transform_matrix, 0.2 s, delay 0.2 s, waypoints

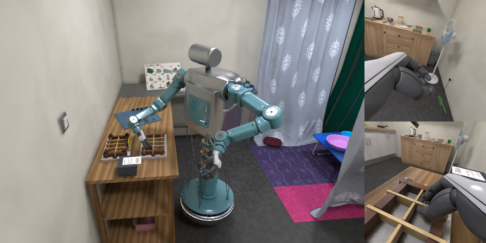R 420 -183 44, -41 37 -83, 57 82 9, 3, tips 16 37 124, 21 55 126, 4 54 125. L 505 423 222, 78 -25 -57, -31 -95 0, 13, tips 15 -33 124, 21 -61 125, 4 -61 125. Base. Camera 1194 1092 1020, -57 -68 -47, -76 65 -1
right matrix: -0.713 0.567 -0.413 0.420 0.434 0.819 0.374 -0.183 0.551 0.087 -0.830 0.044; gripper: 0.003; thumb: 0.016 0.037 0.124; index: 0.021 0.055 0.126; middle: 0.004 0.054 0.125
left matrix: 0.544 -0.308 0.781 0.505 -0.173 -0.951 -0.255 0.423 0.821 0.004 -0.571 0.222; gripper: 0.013; thumb: 0.015 -0.033 0.124; index: 0.021 -0.061 0.125; middle: 0.004 -0.061 0.125
base: 0.000 0.000 0.000

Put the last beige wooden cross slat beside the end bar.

right matrix: -0.709 0.567 -0.420 0.420 0.441 0.821 0.364 -0.183 0.551 0.073 -0.832 0.047; gripper: 0.009; thumb: 0.015 0.034 0.124; index: 0.021 0.058 0.126; middle: 0.004 0.057 0.125
left matrix: 0.547 -0.311 0.777 0.505 -0.174 -0.951 -0.257 0.423 0.819 0.005 -0.574 0.221; middle: 0.004 -0.060 0.125
